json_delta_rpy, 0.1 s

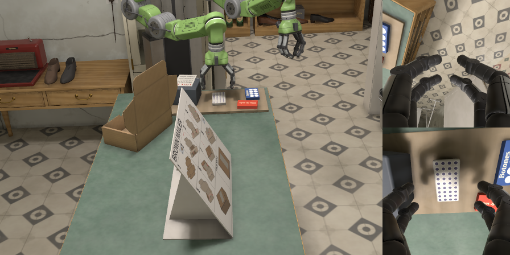R 465 -52 87, 0 0 -100, 48 88 0, 98, tips 18 -57 147, 18 57 147, -18 56 147, -18 -56 146. L 501 283 150, 21 0 -98, 0 100 0, 22, tips 18 24 145, 18 -15 144, -18 -15 144, -18 15 144. Base. Camera 2158 -911 949, -80 35 -49, 43 90 -6

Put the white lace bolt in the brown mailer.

{"right": {"position": {"x": 0.0, "y": 0.5, "z": -11.3}, "rotation": {"roll": 0.0, "pitch": 0.0, "yaw": 0.5}, "grip": 0.65, "thumb": {"thumb_x": 0.0, "thumb_y": 6.5, "thumb_z": 0.0}, "index": {"index_x": 0.0, "index_y": -5.7, "index_z": 0.0}, "middle": {"middle_x": 0.0, "middle_y": -5.6, "middle_z": 0.0}, "ring": {"ring_x": 0.0, "ring_y": 6.2, "ring_z": 0.0}}, "left": {"position": {"x": -0.3, "y": 0.0, "z": 0.3}, "grip": 0.15}}
